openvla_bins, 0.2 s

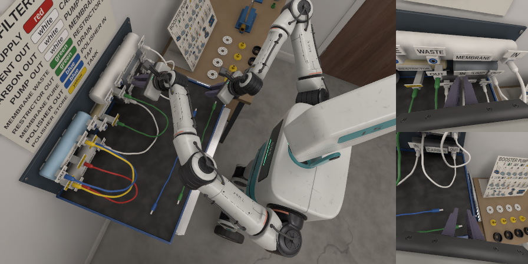R 54 -172 1092, -48 -5 88, 58 -77 27, 24. L -240 -199 1013, -66 -15 73, 37 -92 14, 12. Base. Camera 1030, 10 -37 -92

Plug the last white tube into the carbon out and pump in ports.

128 128 128 128 128 128 49 128 128 128 128 128 128 48 128 128 128
